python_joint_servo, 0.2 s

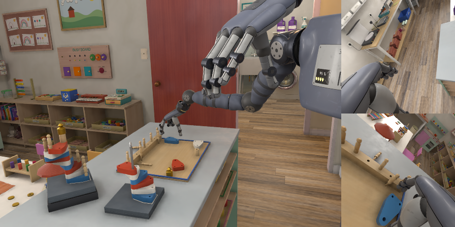R joints -8 41 44 69 38 -57 -6, 344 -745 63, 0 0 -100, 75 -66 0, 89, tips 15 -5 125, 24 98 126, 6 99 126, -10 40 66, -21 40 59. L joints 97 47 -67 114 72 -98 61, 519 178 466, 0 0 -100, -100 0 0, 96, tips 15 12 123, 21 -106 124, 4 -106 125, -13 -107 122, -28 -104 102. Torso joints 794. Base. Camera 760 546 541, -30 -92 -26, -95 32 -5
right.servo_j([-0.138, 0.719, 0.769, 1.204, 0.661, -0.993, -0.107])
right.gripper.move(0.089)
right.move_thumb(0.015, -0.005, 0.125)
right.move_index(0.024, 0.098, 0.126)
right.move_middle(0.006, 0.099, 0.126)
right.move_ring(-0.010, 0.040, 0.066)
right.move_little(-0.021, 0.040, 0.059)
left.servo_j([1.695, 0.821, -1.167, 1.982, 1.254, -1.712, 1.068])
left.gripper.move(0.096)
left.move_thumb(0.015, 0.012, 0.123)
left.move_index(0.021, -0.106, 0.124)
left.move_middle(0.004, -0.106, 0.125)
left.move_ring(-0.013, -0.107, 0.122)
left.move_little(-0.028, -0.104, 0.102)
torso.move(0.794)
base.move(0.000, 0.000, 0.000)

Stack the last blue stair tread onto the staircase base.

right.servo_j([-0.135, 0.717, 0.765, 1.196, 0.660, -0.985, -0.110])
right.move_index(0.023, 0.098, 0.126)
right.move_ring(-0.010, 0.040, 0.065)
